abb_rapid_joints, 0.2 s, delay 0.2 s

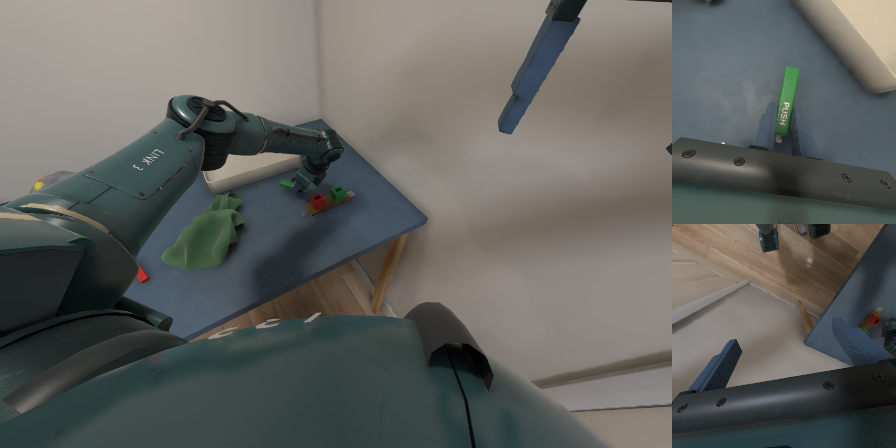R joints 140 32 -99 104 -45 98 -109, 337 -103 440, 0 0 -100, 0 100 0, 110. L joints 85 22 -121 52 75 -76 -55, 601 337 34, 7 55 -83, 100 -8 3, 17. Torso joints 411. Base. Head 20 50. Camera 102 26 534, 60 22 -77, 34 -94 0
T_ROB_R: MoveAbsJ [139.6,32.4,-98.8,103.7,-45.2,98.1,-108.7], vmax, fine, tool0;
T_ROB_R: g_MoveTo 110.0;
T_ROB_L: MoveAbsJ [84.6,21.5,-121.3,52.0,75.4,-76.5,-54.7], vmax, fine, tool0;
T_ROB_L: g_MoveTo 17.2;
Set_torso [410.9];
Set_base [0.0,0.0,0.0];
Set_head [20.1,50.0];

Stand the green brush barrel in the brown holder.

T_ROB_L: MoveAbsJ [91.6,23.3,-122.0,64.2,71.2,-79.8,-17.9], vmax, fine, tool0;
T_ROB_L: g_MoveTo 10.7;
Set_head [20.0,49.9];
